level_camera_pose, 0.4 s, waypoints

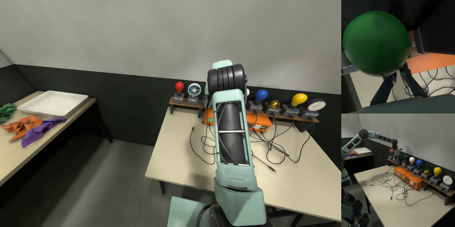R 276 532 663, 3 99 17, 98 0 -20, 11. Base. Camera 1513, 0 69 73, 100 0 0
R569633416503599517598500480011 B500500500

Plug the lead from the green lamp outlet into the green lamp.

R569633415503599516598500480027
